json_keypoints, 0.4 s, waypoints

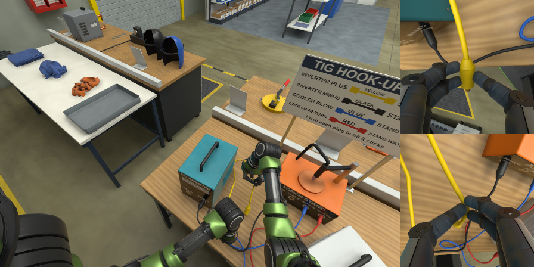R 570 -172 173, -4 -30 -95, -6 -95 30, 0, tips 0 -9 146, 12 4 147, -12 6 147. L 350 -8 129, 28 35 -89, -67 -59 -44, 14, tips 0 15 144, 12 -17 147, -12 -14 146. Base. Camera 112 12 978, 66 11 -74, 17 -99 0
{"right": {"points": [574.8, -136.7, 287.7, 570.2, -162.9, 170.3, 569.1, -181.9, 176.3], "thumb": [0.0, -9.4, 145.5], "index": [11.5, 4.5, 146.6], "middle": [-11.5, 5.8, 147.0]}, "left": {"points": [316.9, -50.0, 236.1, 339.0, -17.9, 121.4, 361.8, 2.2, 136.4], "thumb": [0.0, 15.4, 144.0], "index": [11.5, -17.2, 146.5], "middle": [-11.5, -13.9, 146.2]}, "base": [0.0, 0.0, 0.000]}

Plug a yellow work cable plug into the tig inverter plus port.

{"right": {"points": [573.4, -134.8, 273.3, 568.1, -156.1, 154.9, 566.0, -175.3, 160.1], "thumb": [0.0, 26.5, 120.2], "index": [11.5, -22.8, 129.3], "middle": [-11.5, -23.7, 129.1]}, "left": {"points": [277.8, 13.2, 236.2, 327.6, 34.8, 128.7, 344.3, 39.2, 139.2], "thumb": [0.0, -16.0, 125.5], "index": [11.5, 11.8, 132.5], "middle": [-11.5, 13.0, 132.2]}, "base": [-0.1, 0.1, 0.000]}
